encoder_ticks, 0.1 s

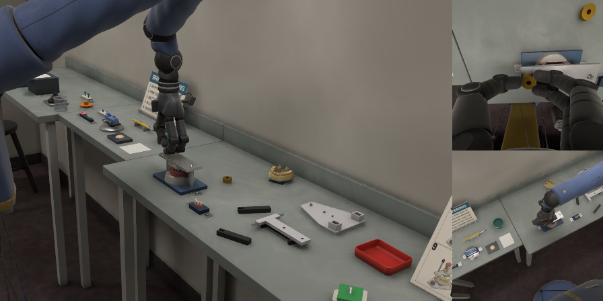R joints 124 21 -123 123 -57 15 -80, 613 -37 901, 0 0 -100, -3 -100 0, 17, tips 0 -21 158, 15 19 160, -15 19 160. Torso joints 588. Camera -23 -1300 1413, 52 78 -34, 84 -54 4
3454,2282,643,3446,1402,2223,1134,17,0,-21,158,15,19,160,-15,19,160,588

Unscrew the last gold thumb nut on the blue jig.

3471,2271,624,3450,1425,2226,874,2,0,-17,156,15,14,158,-15,14,158,588
